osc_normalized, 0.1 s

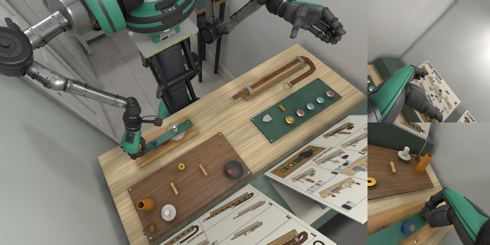R 385 -354 57, 0 2 -100, 65 -76 -1, 0, tips 28 48 119, 23 54 125, 5 58 125, -10 43 56, -22 42 51. L 487 259 391, 80 -60 -5, -60 -80 -2, 96, tips 15 12 123, 21 -106 124, 4 -106 125, -13 -107 122, -28 -104 102. Base. Camera 684 -247 770, -40 14 -91, 51 86 -9

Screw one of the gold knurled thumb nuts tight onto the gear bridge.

[0.000, 0.000, 0.000, 0.000, 0.000, 0.000, 1.00, -0.010, -0.072, 0.028, 0.009, 0.061, 0.017, 0.003, 0.054, 0.019, 0.001, -0.005, 0.010, 0.003, -0.005, 0.014, 0.000, 0.000, 0.000, 0.000, 0.000, 0.000, -1.00, 0.000, 0.000, 0.000, 0.000, 0.000, 0.000, 0.000, 0.000, 0.000, 0.000, 0.000, 0.000, 0.000, 0.000, 0.000, 0.000, 0.000, 0.000]
